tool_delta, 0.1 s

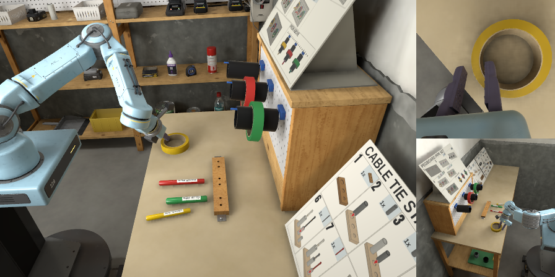R -181 609 885, 29 81 51, 87 0 -49, 27. Camera 643, -3 57 82, 100 5 0

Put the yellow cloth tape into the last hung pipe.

R500500511
